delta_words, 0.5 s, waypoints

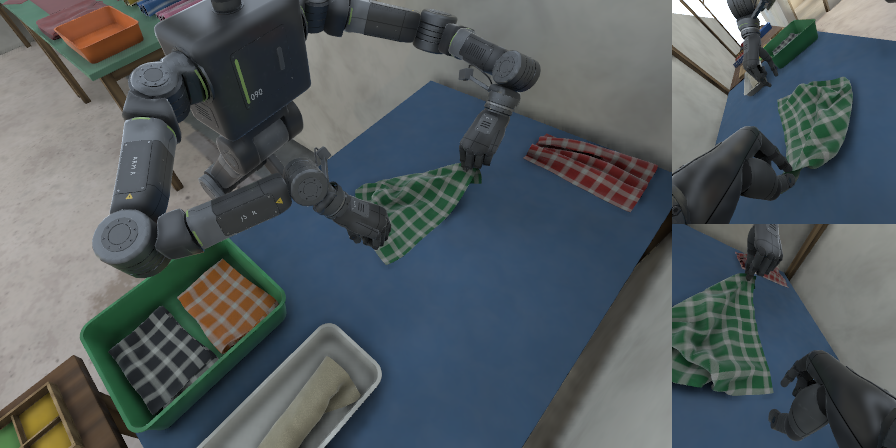R -5 655 463, 0 100 0, 100 0 -8, 21, tips 15 21 124, 15 72 125, 7 43 74, -10 40 66, -21 39 60. L 244 653 656, 0 100 0, 66 0 75, 0, tips 15 -38 125, 17 -53 126, 7 -44 65, -10 -42 57, -22 -41 52. Base. Camera 740, -9 79 61, 99 12 0

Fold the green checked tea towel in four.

R right 14 down 12 away 9 cw 19 close 1t500500500i500500500m500500500r500500500l500500499 L right 0t500490497i501511496m500500500r500501501l501501501 B500500500
